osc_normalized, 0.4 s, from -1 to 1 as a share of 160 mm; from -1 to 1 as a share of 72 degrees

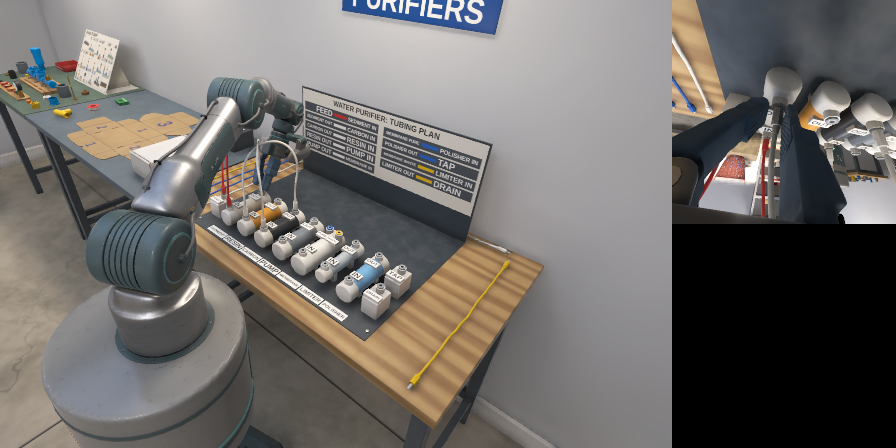R 433 473 85, -50 -22 -84, 31 -95 7, 20. Base. Camera 14 -581 727, 45 68 -57, 85 -53 4

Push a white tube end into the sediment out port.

[0.011, -0.005, 0.014, 0.000, 0.000, 0.000, 0.34, 0.000, 0.000, 0.000]
